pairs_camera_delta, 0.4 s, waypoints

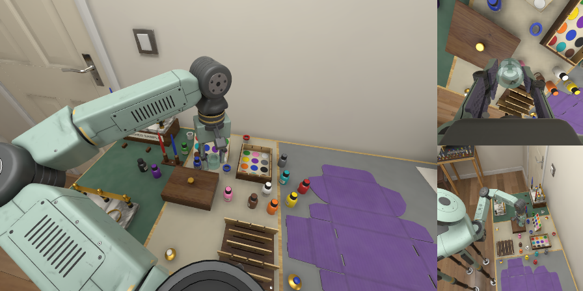R -16 41 522, 1 73 68, 96 -20 21, 40. Base. Camera 547, 0 -73 -68

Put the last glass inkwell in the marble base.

position x=-145 y=+35 z=-38 rotation rx=-0.3 ry=-0.1 rz=+0.1 grip=-6 | base forward=+0 left=+0 turn_left=+0.0
